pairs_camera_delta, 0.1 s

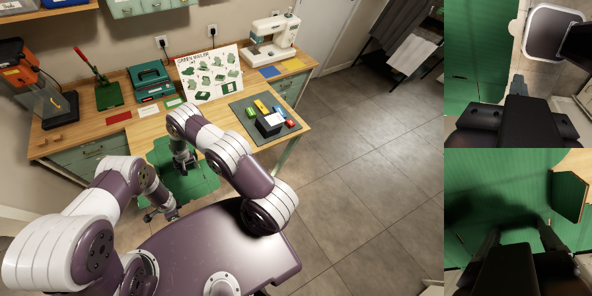R -186 111 938, 0 54 84, 91 -36 23, 80. L -221 306 823, -1 55 84, 42 76 -50, 0. Base. Camera 866, 0 -54 -84

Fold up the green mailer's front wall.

R: position x=+1 y=+3 z=+6 rotation rx=-0.3 ry=+0.1 rz=-0.1 grip=+1 | L: position x=+0 y=+6 z=+9 rotation rx=+0.0 ry=+0.1 rz=-0.4 | base forward=+0 left=+0 turn_left=+0.0
